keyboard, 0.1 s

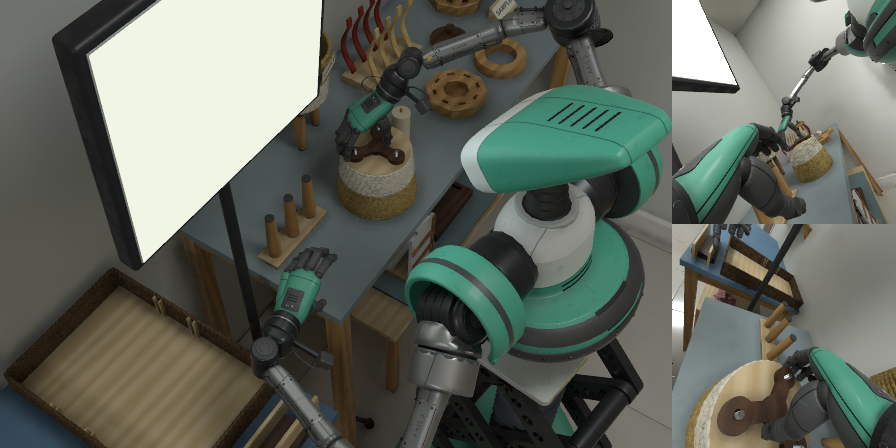R 11 1350 1279, -1 100 2, -92 0 -40, 83, tips 15 -1 125, 21 97 125, 4 96 125, -12 90 122, -27 92 108. L -76 1329 915, 34 64 69, -21 76 -61, 78, tips 15 0 124, 21 -93 125, 4 -93 125, -12 -94 122, -28 -95 107. Base. Camera 1506, -3 78 62, 100 4 0

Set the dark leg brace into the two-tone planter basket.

R> ring 0 2 0 little 0 1 -1 L> d9 f2 w19 q3
